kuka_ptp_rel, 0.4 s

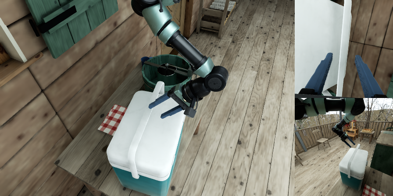R joints 44 94 -126 123 -126 100 75, 404 -108 473, 22 -67 -71, 13 -71 70, 50. Torso joints 811. Camera 812 106 1055, -57 -35 -74, -47 88 -6

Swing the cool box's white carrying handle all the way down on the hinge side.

PTP_REL {A1 1.05, A2 -1.00, A3 -2.78, A4 -2.64, A5 -2.69, A6 -2.69, A7 -0.99}
GRIP(46.0)
